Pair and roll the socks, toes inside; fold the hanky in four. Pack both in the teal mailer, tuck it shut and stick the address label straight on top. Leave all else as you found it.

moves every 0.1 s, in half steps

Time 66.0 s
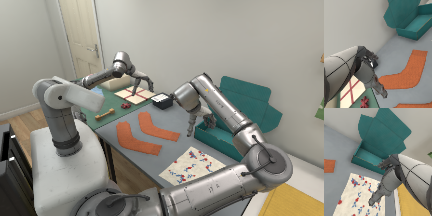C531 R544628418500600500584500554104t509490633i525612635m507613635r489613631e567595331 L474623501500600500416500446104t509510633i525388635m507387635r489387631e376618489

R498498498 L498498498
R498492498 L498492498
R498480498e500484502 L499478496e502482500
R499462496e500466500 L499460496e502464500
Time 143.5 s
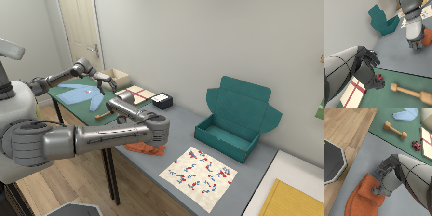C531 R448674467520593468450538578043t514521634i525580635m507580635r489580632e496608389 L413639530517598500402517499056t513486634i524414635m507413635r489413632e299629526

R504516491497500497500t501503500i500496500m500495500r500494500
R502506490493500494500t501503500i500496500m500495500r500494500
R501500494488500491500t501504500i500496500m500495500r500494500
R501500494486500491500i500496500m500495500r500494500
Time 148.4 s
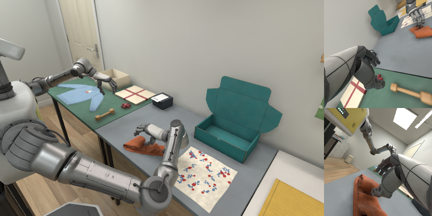C531 R475665443442574533435433536056t512513634i525588635m506583635r489586632e494638340 L413638530517598500402517499056t513486634i524414635m507413635r489413632e299629526

R526454483t500502500i500499501m500503500
R512454491493500486500
R491462502480500463500
R473472512467502445500
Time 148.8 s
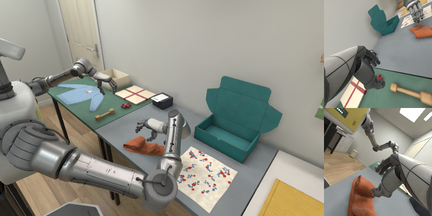C531 R478657442455586526425448542056t513515634i525587636m506586635r489587632e498628338 L413638530517598500402517499056t513486634i524414635m507413635r489413632e299629526

R465476517465504439500
R458480521465506439500
R449488527465506439500e521414568
R432502536464506441500e513422604
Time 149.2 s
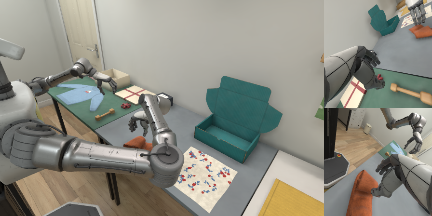C531 R470655446497600501415497553055t513515634i525587636m506586635r489587632e504609346 L413638530517598500402517499056t513486634i524414635m507413635r489413632e299629526

R417514549464508441500e502440636
R427516543472506453500
R458508523487504475500
hold
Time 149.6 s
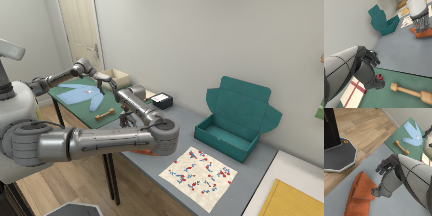C531 R460657453523596484421528554055t513515634i525587636m506586635r489587632e503600369 L413639531517598500402517499056t513486634i524414635m507413635r489413632e300629526

hold
hold
hold
hold
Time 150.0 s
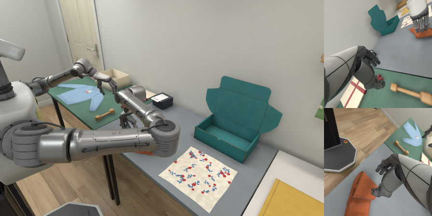C531 R460657453523596485420527554055t513515634i525587636m506586635r489587632e503600368 L413639530517598500402517499056t513486634i524414635m507413635r489413632e299629526

R498500500
hold
hold
hold
hold
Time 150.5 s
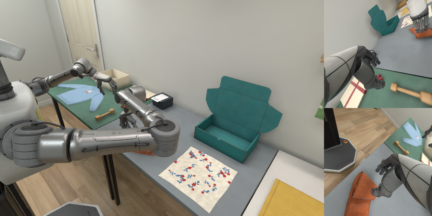C531 R460658453523596485420527554055t513515634i525587636m506586635r489587632e503601369 L413638530517598500402517499056t513486634i524414635m507413635r489413632e299629526

R498528498494500492500t501504500i500496500m500496500r500496500
R496558499488500483500t501505500i500495500m500495500r500495500
R493572503486500478500i500495500m500495500r500495499
R493564503488500479500t501504500i500494500m500495500r500494499
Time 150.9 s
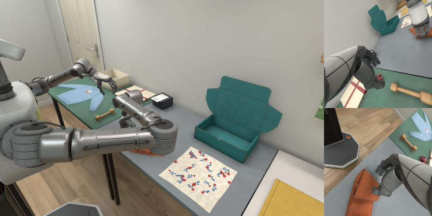C531 R460667453532592478424538552047t513519634i525583636m506582635r489583632e502604375 L413639530517598500402517499056t513486634i524414635m507413635r489413632e299629526

R499548496492500488500t501504500i500494500m500495500r500494500
R506532491497500493500i500494500m500495500
R508516492497500493500t501503500i500494500m500495500r500495500
R506506493492500488500t501503500i500494500m500495500r500495500
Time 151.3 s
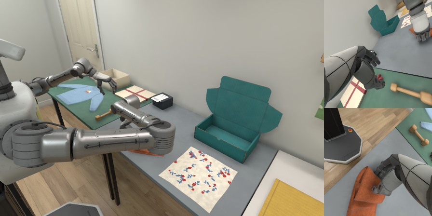C531 R461675452538589474427546550036t514523634i525575636m506576635r489576631e500607378 L413638530517598500402517499056t513486634i524414635m507413635r489413632e300629526

R503502497489500485500t501503501i500494500m500495500r500495500
R501500496488500483500t501504501i500493500m500495500r500495500
R501502496486500478500t501504500i500493500m500495500r500495500
R503502497485500474500t501506500i500493500m500495500r500495500
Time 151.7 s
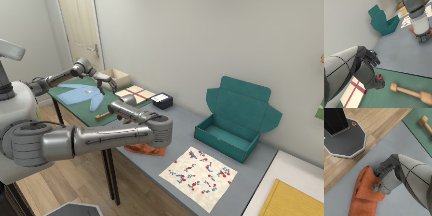C531 R462675452549581467434559546025t515527635i525568636m506570635r489570631e498605385 L413639530517598500402517499056t513486634i524414635m507413635r489413632e299629526

R503504495483500474500t501506500i500493500m500495500r500495500
R503504495483500476500t501505500i500493499m500496500r500495500
R503506495488500483500t501506500i500493500m500496501r500495500
R503506495t501506500i500493500m500497501r500495500
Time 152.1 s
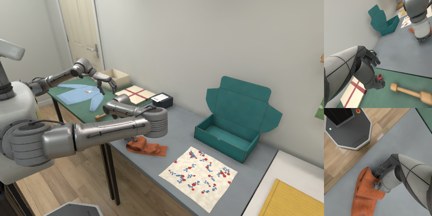C531 R463675451560569459444573539012t516532635i525560636m506562634r489565631e495603394 L413638530517598500402517499056t513486634i524414635m507413635r489413632e300629526

R506506493t501506500i500494500m500497501r500495500
R504506493t501507499i499493498m500496500r500495500
R503506495t501508499m500496500r500495500
R503502495503498507500t501504499m500496500r500494500
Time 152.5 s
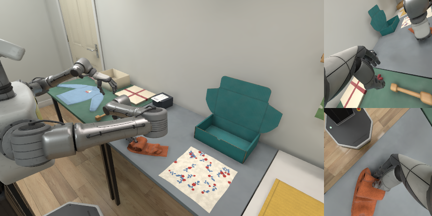C531 R464676450562567458445574538005t516535635i525555636m506556635r489558632e495603393 L413638530517598500402517499056t513486634i524414635m507413635r489413632e300629526

R513480489519496533500m500495500r500494500
R524458483539492560500t502511498m500498499
R538444478548490575500t503524493i497489496m500495497
R544448477548490579500t504535486i496483492m499492494
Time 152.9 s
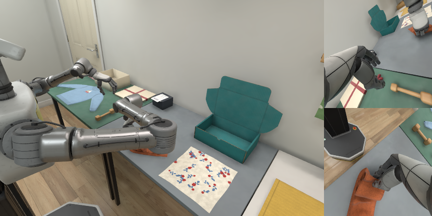C531 R467671449535591478422542547004t516537635i526556636m507557637r489552632e503604370 L413638530518598500402518500056t513486634i524414635m507413635r489413632e300629526

R548454480546492576500t505537483i494479490m499488493
R552462481543492573500t505536483i496478490
R556472480538490568500t504535484
R556482478532490565500t504535484
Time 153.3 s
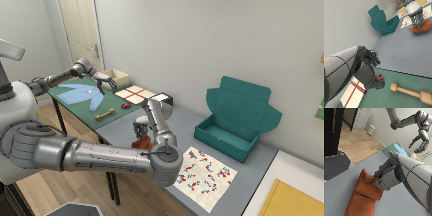C531 R475663446486599508412484545002t517540635i526556636m506559637r489552632e503613348 L413638530518598500402518499056t513486634i524414635m507413635r489413632e299629526

R556492480527490560500t504534484
R554500482525490553500t504534484
R549506483521490544500t504534484e485548527
R545514484514490536500t504534484
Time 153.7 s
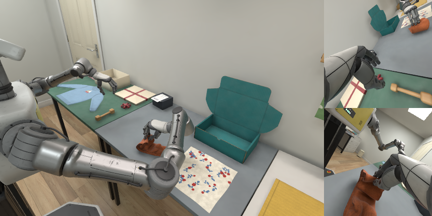C531 R484662443450584522423446532002t517540634i526556636m506559637r489552632e500625347 L413638530517598500402517499056t513486634i524414635m507413635r489413632e299629526

R540520487510490527500t504534484
R533526489508490520500t504534484
R527526490504490511500t504534484
R520526492501490504500t504534484
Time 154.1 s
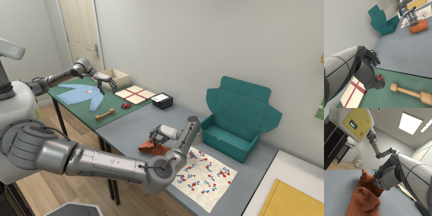C531 R491667441436574522430433524002t517540634i526556636m506559637r489552632e498631356 L413639530517598500402517499056t513486634i524414635m507413635r489413632e299629526

R512516494500492500500t504534484
Rt504534484
R498500498t504534484
Rt504534484
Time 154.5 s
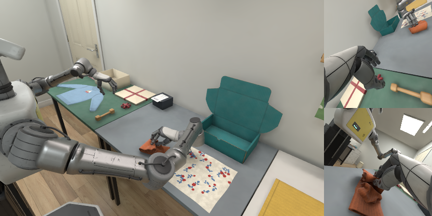C531 R493669440436574520429433522002t517540634i526556636m506559637r489552632e497631359 L413638530517598500402517499056t513486634i524414635m507413635r489413632e299629526

Rt504534484
Rt504534484
R500498498t504534484
Rt504534484
Rt504534484
Rt504534484
Rt504534484
Rt504534484
R508496494t504534484
R521494488502500502500t504534484
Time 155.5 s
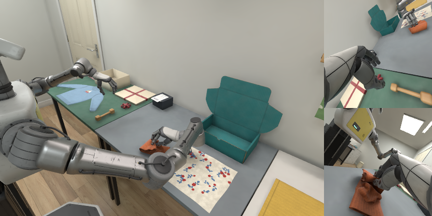C531 R494669440436574520429433522002t517540634i526556636m506559637r489552632e497631359 L413638530517598500402517499056t513486634i524414635m507413635r489413632e299629526

R529498488t504534484
R527508490501500504500t504534484
R518510492501500504500t504534484
Rt504534484
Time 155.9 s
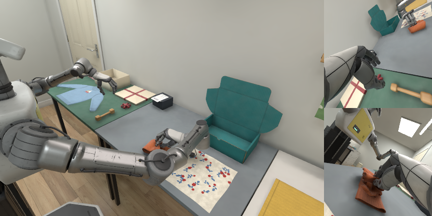C531 R499670438433572521432430521002t517540634i526556636m506559637r489552632e497631363 L413639530517598500402517499056t513486634i524414635m507413635r489413632e299629526

Rt504534484
R498498498t504534484
Rt504534485
Rt504534484
Rt504534484
R497494497t503529487i495482492m500489494r500503500
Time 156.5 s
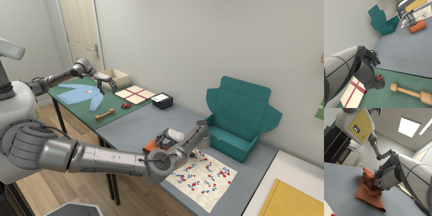C531 R499671438433572521432430521002t517540634i526556636m506559637r489552632e497631364 L413638530517598500402517499056t513486634i524414635m507413635r489413632e299629526

R494488499t500508496i499503500m500504498r500512501
R497482497t497483500i500521500m500517499r500529501
R505480495t496473500i497529500m499521498r500531500
R516474493t495470500i498525499m500519499
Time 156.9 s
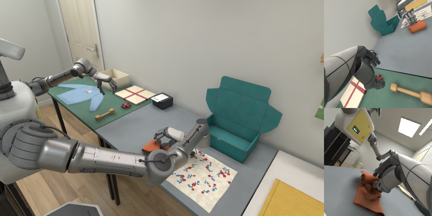C531 R499668438434572521431430521028t515529634i527572637m506574636r489577633e498630362 L413638530517598500402517499056t513486634i524414635m507413635r489413632e299629526

R525468491t498485499i498515498m500514499e508472518
R527462488t499497500i498506499m500507500r500503499
R529454488
R514454491495500485500
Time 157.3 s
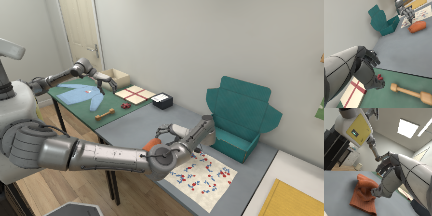C531 R504662437433572521432430521057t513514634i525587635m506587635r489586632e499624364 L413638530517598500402517499056t513486634i524414635m507413635r489413632e299629526

R489460502486500456500t500501500r500501500
R466468506480500434500
R457470509478500427500e519428445
R448478513478502427500
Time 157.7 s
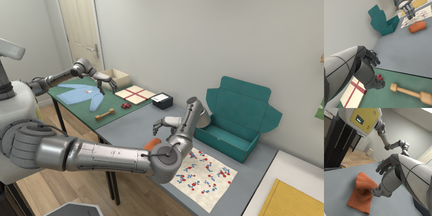C531 R502655437467594510410465528056t513515634i524587635m506587635r489587631e503613353 L413638530517598500402517499056t513486634i524414635m507413635r489413632e299629526

R436488518479504430500
R418502524479506432500
R399516530478510435500
R410518525485510451500
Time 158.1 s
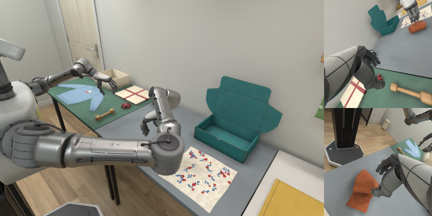C531 R488655442515599493407517533056t513515634i524587635m506587635r489587631e505602353 L413638530517598500402517499056t513486634i524414635m507413635r489413632e299629526

R448508513495506476500
hold
R499500496502500500500
hold
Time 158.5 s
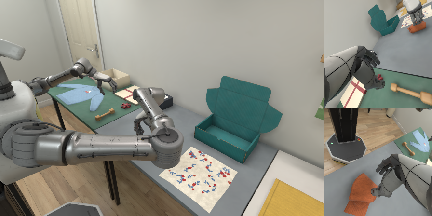C531 R482656443526596490411528536056t513515634i524587635m506587635r489587631e505600356 L413638530517598500402517499056t513486634i524414635m507413635r489413632e300629526

hold
R498530500494502488500t501503500i501497500m500496500r500496500
R500562498489506475500t501505500i501495500m500495500r500495500
R498576500487510468500m500495500r500495500
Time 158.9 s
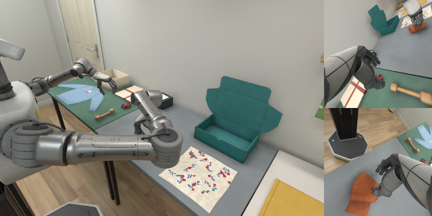C531 R483660443531594487413533536053t513516634i525586635m506585635r489586631e504603359 L413638530517598500402517499056t513486634i524414635m507413635r489413632e299629526

R496568499489508469500t501504500i500495500m500495500r500495500
R501552496492506480500t501504500i500495500m500495500r500495500e495518521
R508536492498502491500m500495500r500495500e496514507
R510518492498500491500t501504500i500495500m500495500r500495500e499504506 Le508508500
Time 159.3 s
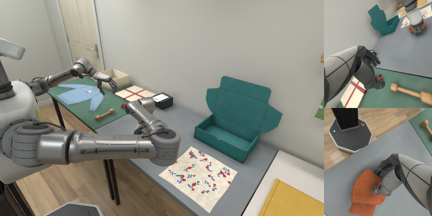C531 R484674443546586478422550537040t514522634i525579635m506578635r489578631e503606363 L413638530517598500402517499056t513486634i524414635m507413635r489413632e299628526

R508510494495500487500t501504500i500496500m500495500r500495500
R503502497492500480500t501504500i500496500m500495500r500495500
R503502497489500477500t501504500i500496500m500495500r500495500
R503504497486500472500t501504500i500496500m500495500r500495500
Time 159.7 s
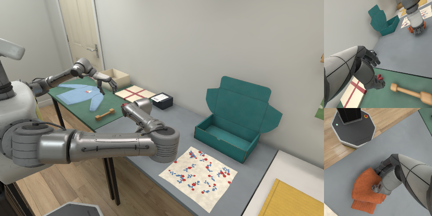C531 R485675442556579474429562534031t514526634i525574635m506571635r489572631e503606368 L413638530518598500402518499056t513486634i524414635m507413635r489413632e300630526

R503506495484500470500t501504500i500496500m500495500r500495500
R505506495491500477500t501505500i500496500m500496500r500495500
R505506495t501505500i500496500m500497501r500495500
R506506493498500498500t501505500i500495500m500498501r500495500
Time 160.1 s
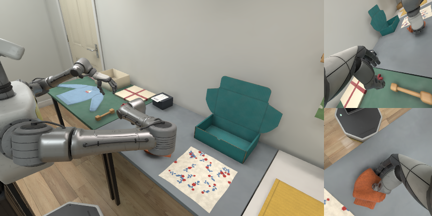C531 R487675442567568469439574530020t515530634i525569635m506563634r489566631e502605374 L413639530518598500402518499056t513486634i524414635m507413635r489413632e300630526

R506508493t501506500i500495500m500497501r500495500
R505508495t501506500i500495500m500497501r500495500
R505508495t501508500i500495500m500497501r500495500
R506508493t501504499i500495500m500497501r500495500
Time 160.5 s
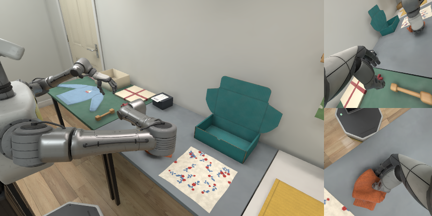C531 R487676441567567469439574529014t515531636i525564635m506558635r489560632e502606374 L413638530518598500402518499056t513486634i524414635m507413635r489413632e300630526

R506504493502500502500i500495500m500496500r500494500
R505492495507500514500i499494500m500501500r500494500
R503478495512500527500i499494500r500494500
R501470496516500537500i499493499
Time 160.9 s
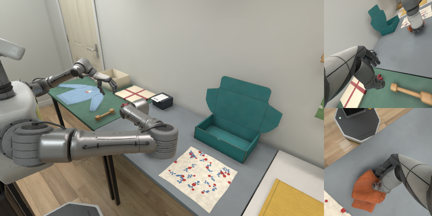C531 R488675441560575472433567532013t515530635i525559636m506558636r489554632e503605369 L413639530517598500402517499056t513486634i524414635m507413635r489413632e300630526

R501468496518500539500i500492498
R503470497518500539500t501512498i499494498m500497499
R505474495518500537500t503525493i497489495m500493497
R508478494518500537500t504536486i495483492m500490495
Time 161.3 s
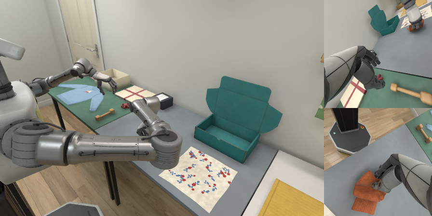C531 R487670441538591482418542538009t515532635i525556636m506558636r489552632e504604358 L413638530518598500402518499056t513486634i524414635m507413635r489413632e300630526

R510480494518500539500t505537485i495480491m500489495
R512484492518500539500t504535485
R512486492518502539500t504535485
R514488491518502537500t504535485i494479491m498487494
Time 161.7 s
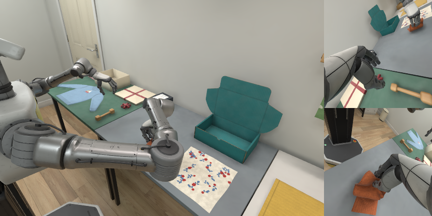C531 R488667441516599493411517542006t516535634i526556636m508559636r489553632e504607349 L413638530518598500402518499056t513486634i524414635m507413635r489413632e300630526

R516492491518500537500t504535485
R521496488518498537500t504535485i494478490m498486493
R523498489516496539500t504536485
R527500488516494539500t504536485m498486493
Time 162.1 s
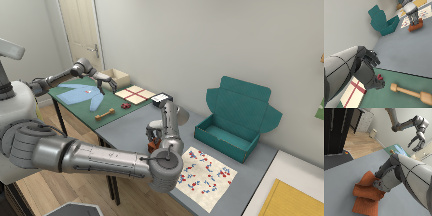C531 R491665439485599507410484541005t516536634i525556636m508558637r489553632e503614345 L413638530518598500402518499056t513486634i524414635m507413635r489413632e300630526

R532504487516494539500t504536485
R532508485516494537500t504536485e493536523
R535510483514494536500t504535485i494478490e493532531
R537512484514494536500t504535485
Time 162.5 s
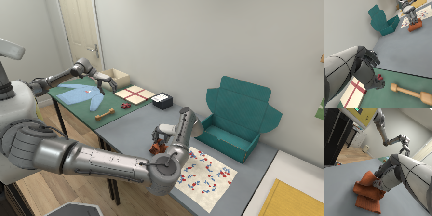C531 R496666438462591516416459534005t516537635i526556636m506559637r489553632e501621348 L413638530517598500402517499056t513486634i524414635m507413635r489413632e300630526

R539518482514496538500t504535485
R541524483514498538500t504535485
R541526483512500536500t504535485
R523516489507500522500t504535485
